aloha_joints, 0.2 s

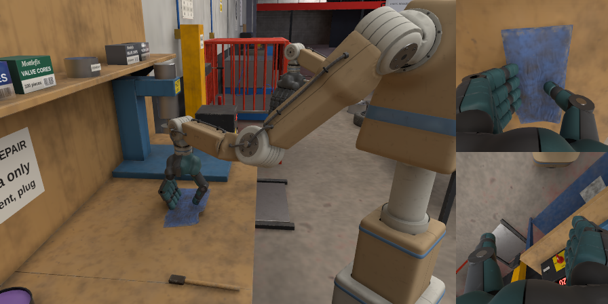R joints 54 15 60 17 -113 -81, 662 -241 228, 0 0 -100, 0 100 0, 156, tips 0 -96 181, 43 93 184, 14 93 184, -14 93 184, -43 93 184. L joints 32 26 59 24 -90 40, 582 414 28, 3 1 -100, -71 -70 -3, 51, tips 0 39 180, 43 -38 183, 14 -38 183, -14 -38 183, -43 -38 183. Torso joints 703. Camera -265 893 596, 72 -58 -38, -63 -78 -1
[0.552, 0.448, 1.029, 0.416, -1.572, 0.706, 0.33, 0.000, 0.039, 0.180, 0.043, -0.038, 0.183, 0.014, -0.038, 0.183, -0.014, -0.038, 0.183, -0.043, -0.038, 0.183, 0.951, 0.263, 1.049, 0.300, -1.968, -1.419, 1.00, 0.000, -0.096, 0.181, 0.043, 0.093, 0.184, 0.014, 0.093, 0.184, -0.014, 0.093, 0.184, -0.043, 0.093, 0.184, 0.703]

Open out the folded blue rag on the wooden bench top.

[0.551, 0.447, 1.025, 0.415, -1.569, 0.705, 0.37, 0.000, 0.045, 0.181, 0.043, -0.038, 0.183, 0.014, -0.038, 0.183, -0.014, -0.038, 0.183, -0.043, -0.038, 0.183, 0.951, 0.263, 1.048, 0.300, -1.968, -1.419, 1.00, 0.000, -0.096, 0.181, 0.043, 0.093, 0.184, 0.014, 0.093, 0.184, -0.014, 0.093, 0.184, -0.043, 0.093, 0.184, 0.703]
